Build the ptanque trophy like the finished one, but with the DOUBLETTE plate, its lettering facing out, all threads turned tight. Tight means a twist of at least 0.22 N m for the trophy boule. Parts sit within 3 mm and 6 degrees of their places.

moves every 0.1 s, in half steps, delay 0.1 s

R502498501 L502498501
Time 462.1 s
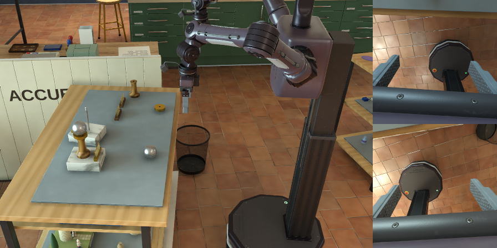C533 R519682691500600500510500600110e585601728 L504697583500600500510500600110e560611534

B501501503
B504502509
R503500499 L503500499 B509504519
B513506528
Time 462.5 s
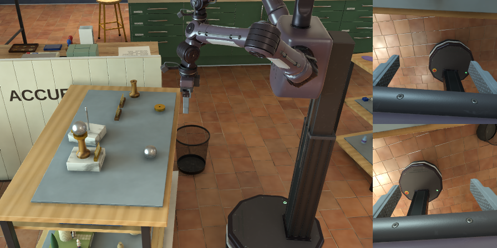C533 R517681689500600500508500600110e583601727 L504696580500600500508500600110e560611533

R498500495 B517509537
B521511545
B524512553
B526514559
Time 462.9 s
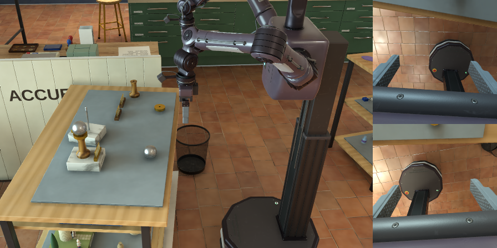C533 R501682671500600500495500600110e564601718 L502697561500600500495500600110e563611523

B528516564
B531517570
B533518574
B534519577
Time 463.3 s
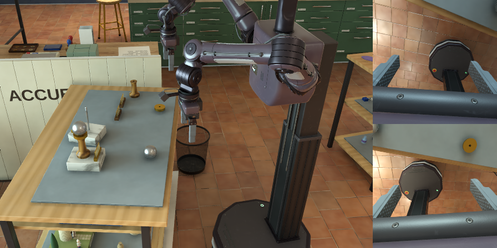C533 R482681637500600500475500597110e535601698 L506696530500600500475500597110e573611506

B534519578
B534519579
B534519578
B534519577
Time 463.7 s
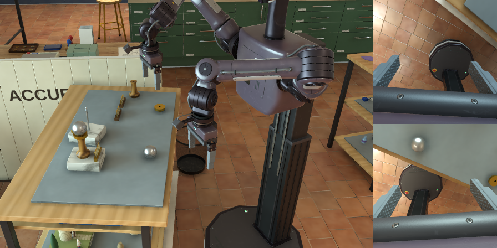C533 R468682593500600500452500588110e505601665 L517697495500600500452500588110e588611488

B533518573
B531517570
B529516565
B526515559
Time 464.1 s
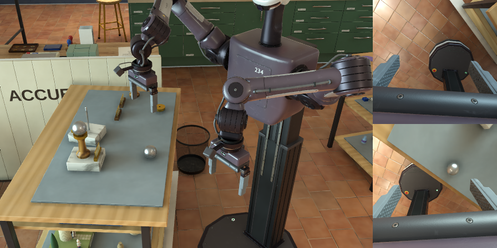C533 R466682550500600500434500575110e485601629 L535697466500600500434500575110e607611475

B523513552
B520510545
B517508538
B513506529
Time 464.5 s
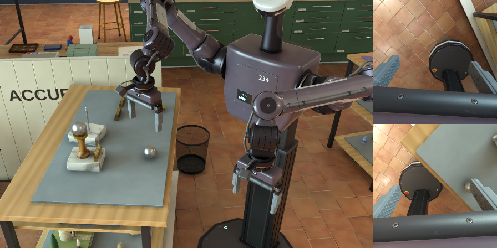C533 R470681521500600500423500563110e476601600 L552697449500600500423500564110e622611468

B508504519
B504502510
hold
hold
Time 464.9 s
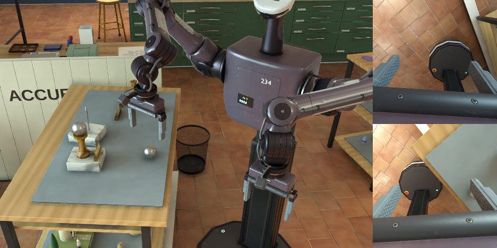C533 R472682512500600500420500559110e474601588 L558697444500600500420500559110e628611467

hold
hold
hold
hold
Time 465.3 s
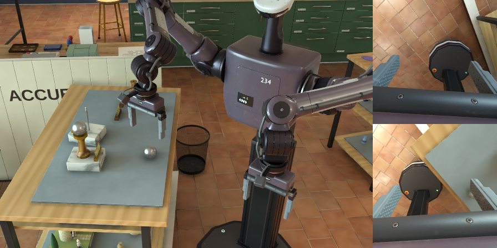C533 R472682513500600500420500560110e474601588 L557696444500600500420500560110e628611467

hold
hold
hold
hold
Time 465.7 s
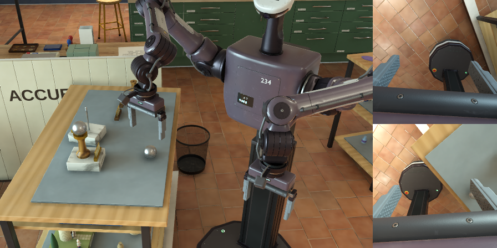C533 R472682512500600500420500559110e474601588 L557697444500600500420500560110e628611467

R496490524500506500490
R486484550500510500500
R480494578500512500500
R475508597500514500500e498508582
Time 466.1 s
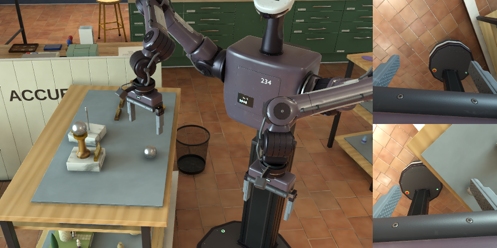C533 R470680519500600500423500563103e474601593 L557697444500600500420500560110e628611467

R470518604500514500500e513502588
R471522602500512500500e519506583
R474526599502512501500e525506577
R474528599502512501500e535500572
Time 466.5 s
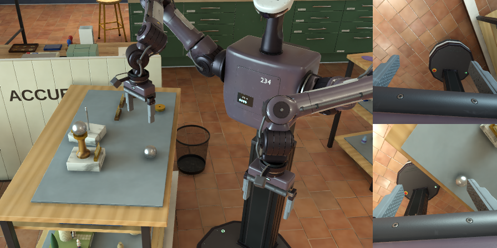C533 R463684542500600499430501571100e475604614 L557696445500600500420500560110e628611467

R473528599502512501500e539502569
R473528599502514501500e541504562
R474530599502514501500e538510559
R474530599501512503500e534516557
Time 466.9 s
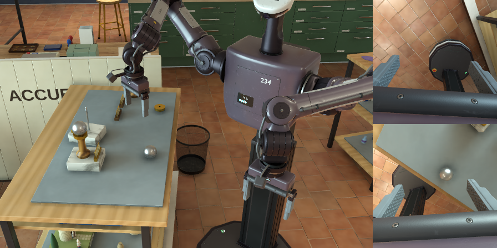C533 R457691563501600500437501578100e483606631 L557697444500600500420500560110e627611467

R474532599502512501500e535516551
R472532600502514501500e539510540
R473532599502514501500e538508535
R474532599502512501500e533512531
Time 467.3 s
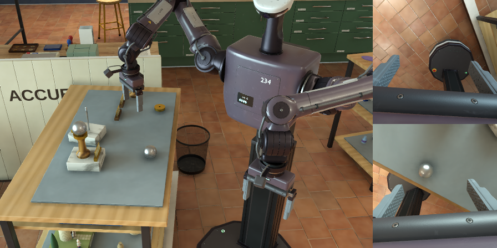C533 R451699585501600499445501583100e493609644 L557696444500600500420500560110e627611467

R474532599502512501500
R474534599502514501500
R475534597501514503500
R476534595501512503500
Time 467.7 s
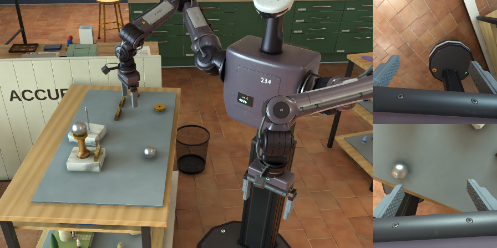C533 R445707607501600500453501588100e500611650 L557696444500600500420500560110e627611467

R476534595502512501500
R476536595502514501500
R474536595500514500500
R475536593500512500500
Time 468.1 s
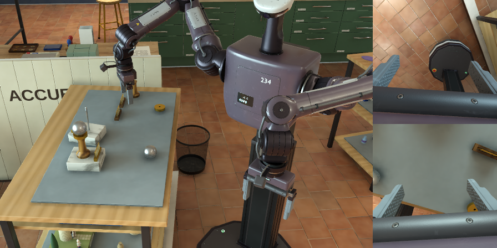C533 R439715628501600500462500593100e503612651 L557696444500600500420500560110e627611467

R476538594501512503500
R476538594501512503500
R476538594502512501500
R477538592500512500500
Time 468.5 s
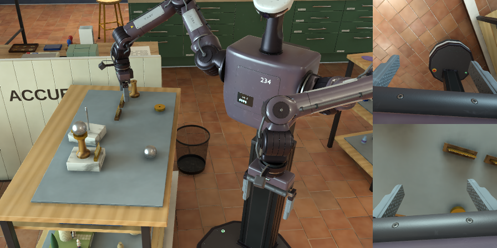C533 R433724649500600500471500596100e500616653 L557696444500600500420500560110e627611467

R479538588500510500500e464520493
R480536578502508501500
R487528553
R493516530
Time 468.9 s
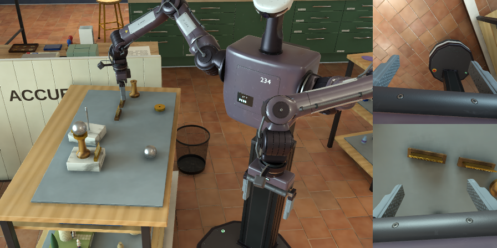C533 R428733668501600500478500598100e492621652 L557696445500600500420500560110e627611467

R501508515
R502504507
hold
hold
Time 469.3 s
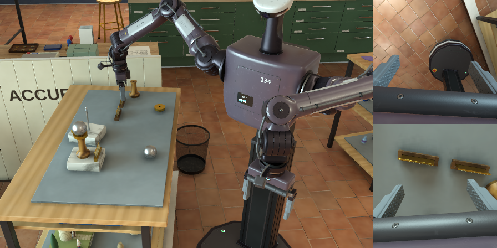C533 R427735670501600500478500598100e490624652 L557696444500600500420500559110e627611467

hold
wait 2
R506496500
hold
hold
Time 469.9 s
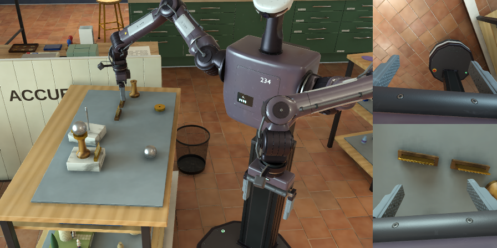C533 R427735670501600500478500598100e490624652 L557696444500600500420500560110e627611467

hold
R502470507499508502492
R501444515499518502500
R499436532500522500500
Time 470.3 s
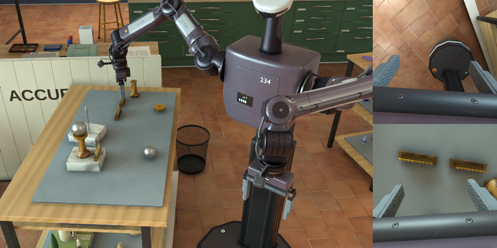C533 R427731672500600500482500598100e491623652 L557696444500600500420500560110e627611467

R496448547500522500500
R491482559500522500500
R491518560500520500500
R493548549500512500500
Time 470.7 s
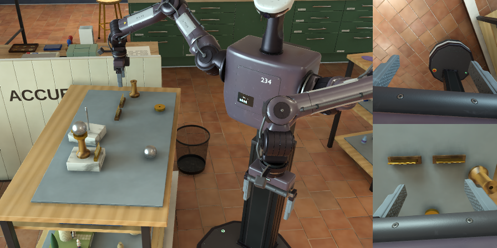C533 R425723682500600500499500600092e491622651 L557697444500600500420500559110e627611467

R496566535500506500500
R500574523
R501574515
R502572507
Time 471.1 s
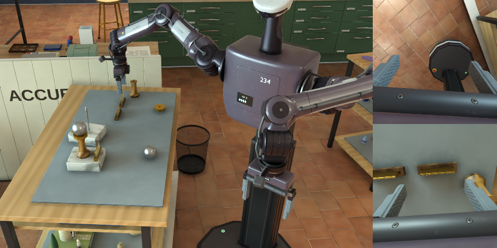C533 R424739690500600500504500600092e485633653 L557696445500600500420500560110e627611467

R502566505
R503550503
R502530501
R503514499
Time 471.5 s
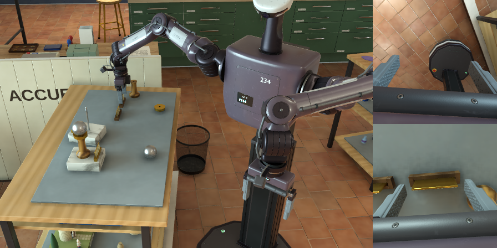C533 R424752690500600500504500600092e481642653 L557696444500600500420500559110e627611467

R504502501
hold
R504496501500500500460
R502498501500500500460
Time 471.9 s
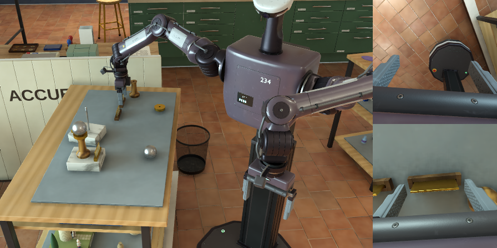C533 R424753691500600500504500600092e481643652 L557696444500600500420500560110e627611467

R502498501500500500460
R503498499
R503498499499500502460
R504498501499500502490
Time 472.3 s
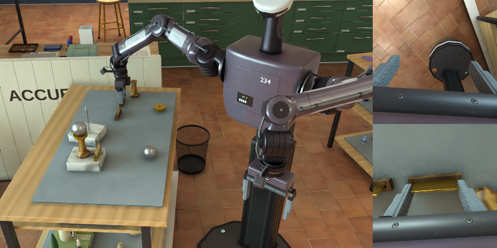C533 R424753690500600500504500600069e480643652 L557696444500600500420500560110e627611467

R504498501500500500490
R502498501500500500490
hold
R503498499
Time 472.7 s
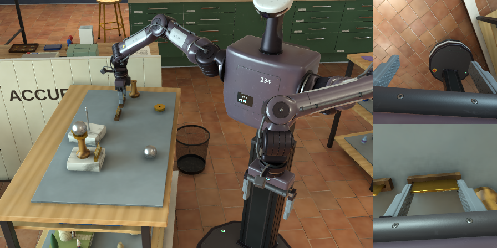C533 R424753691500600500504500600069e481643652 L557696444500600500420500560110e627611467

hold
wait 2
R503474499
R498448493500494500500
R487436472498470499500
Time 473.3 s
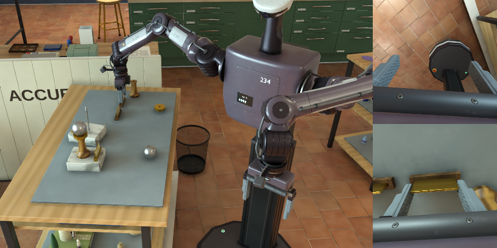C533 R423749690500600500503500600069e481642653 L557696445500600500420500560110e627611467

R473436445498442499500
R463450427498422499500
R458464417496410499500
R455476413497406497500
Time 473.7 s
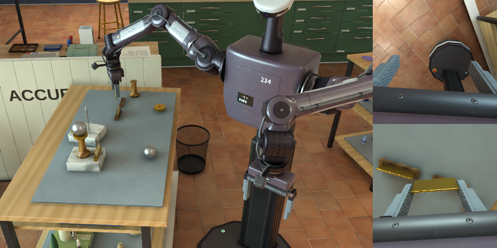C533 R416737677501600499456501590069e480632649 L557697444500600500420500559110e627611467

R455482413497404497500
R455486413496404499500
R454488415496404499500e457492442
R455490413499404497500
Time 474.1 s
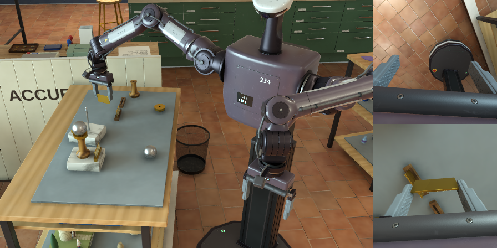C533 R405734658504600498407505537069e472629639 L557696444500600500420500560110e627611467

R455494413501406498500
R455496413501406498500
R454500415501404498500
R454502417501404498500
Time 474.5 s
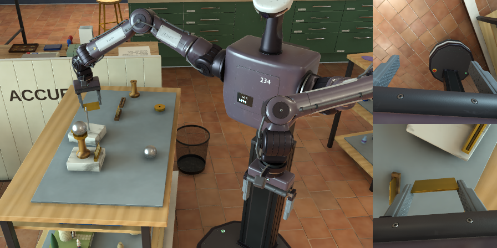C533 R394733638507600503407507464069e463628624 L557697444500600500420500560110e628611467

R457504420501406498500
R463506431503406499500
R471510445503410499500
R481508465500438500500
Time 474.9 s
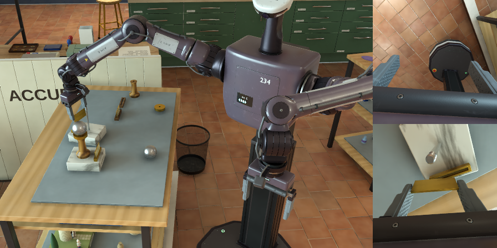C533 R385735622504599509455510411069e457630608 L557697444500600500420500560110e628611467

R492506482500472500500
R498502493500490500500
R501500498
hold
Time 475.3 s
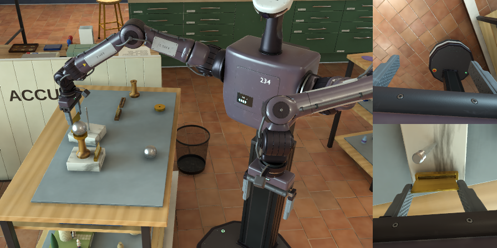C533 R382737617503599510476510404069e455632602 L557696445500600500420500560110e628611467

hold
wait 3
R506496502
hold
hold
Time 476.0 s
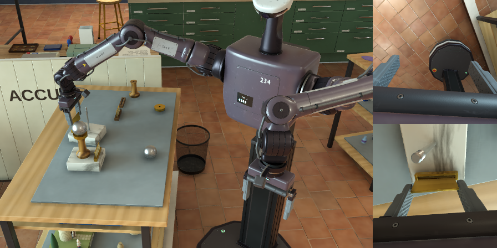C533 R382737618503599510475510404069e455632602 L557696444500600500420500559110e628611467

hold
R502506501
R502512501501500503500
R503510497
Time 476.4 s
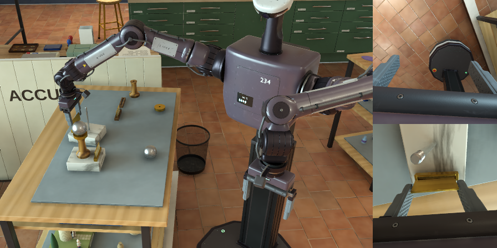C533 R382739618503599510475511404069e455633602 L557696444500600500420500560110e628611467

R502502494
R503502497496500501500
R504504499490500503500
R503506503486500503500
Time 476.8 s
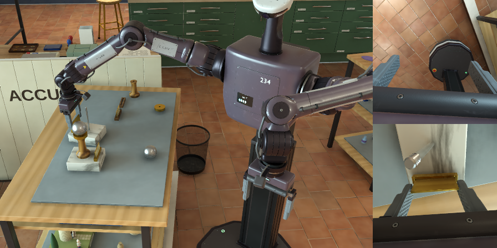C533 R382740617502600508475509404069e455634603 L557696444500600500420500560110e628611467

R504508506486500503500
R505510504490500503500
R504506501
R504500501
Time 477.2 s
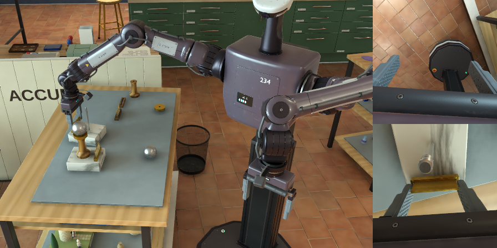C533 R382743618500600500475500403069e456635608 L557696445500600500420500560110e628611467

R504498501
hold
hold
R504498501500500500515
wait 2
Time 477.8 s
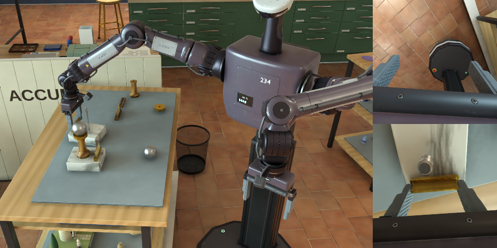C533 R382743618500600500475500403069e455635608 L557696444500600500420500559110e628611467

hold
hold
hold
R504492499500500500482
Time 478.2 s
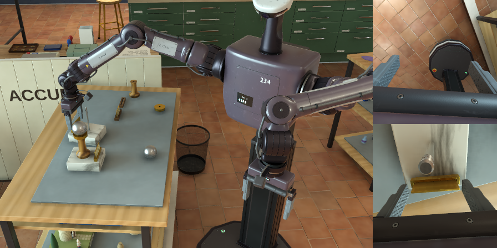C533 R382743618500600500475500403084e455635609 L557696444500600500420500560110e628611467

R504470499
R506444502
R512420515
R523408532500502500500
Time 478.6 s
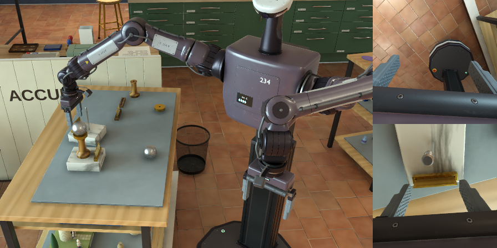C533 R382737618500600500475500403069e457631609 L557696444500600500420500560110e628611467

R534418553
R544438571500504500500e531450520
R550458584e530462524
R553472589501502498500
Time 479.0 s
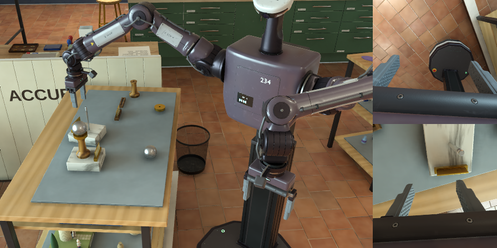C533 R388720629499600500473500404066e464617613 L557696444500600500420500559110e628611467

R554484590501504498500
R554492590
R556500591500502500500
R556504591500502500500
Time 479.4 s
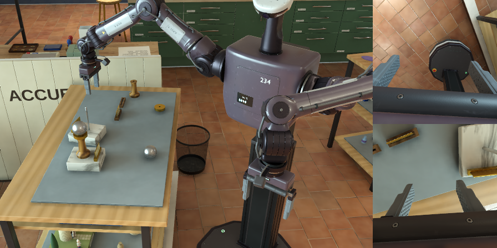C533 R400716649500600500471500404066e471612621 L557696445500600500420500560110e627611467

R554508592500504500500
R554512592
R554516592502502501500
R554518590502504501500
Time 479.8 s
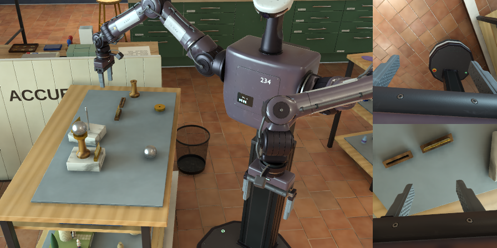C533 R412719669500600499469499405066e475613629 L557696444500600500420500560110e627611467

R554520590
R553522589500502500500
R553524588500504500500
R553526588
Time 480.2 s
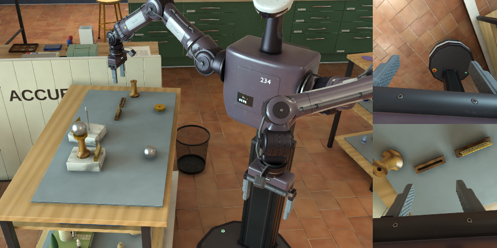C533 R423724690500600500467500406066e478618638 L557696444500600500420500560110e627611467

R549528582500502500500
R543528573
R532522552
R519514528
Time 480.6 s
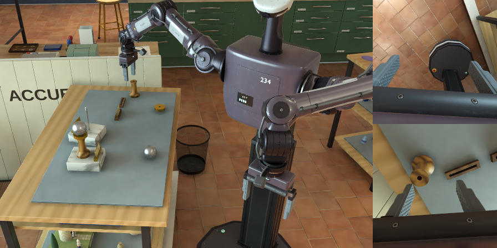C533 R433730708500600499465499406066e481628648 L557696445500600500420500560110e627611467

R512506515
R508502507
hold
R504500501
